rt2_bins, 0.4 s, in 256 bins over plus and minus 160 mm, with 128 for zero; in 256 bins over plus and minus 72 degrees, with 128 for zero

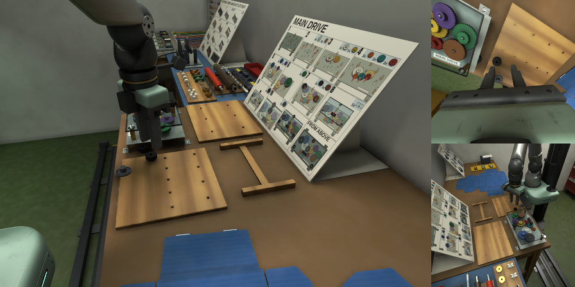R 340 306 74, 0 0 -100, 51 -86 0, 35. Base. Camera 365 -201 362, 19 83 -53, 97 -23 -2

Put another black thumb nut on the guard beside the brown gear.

0 123 138 122 128 128 150 175 128 128 128
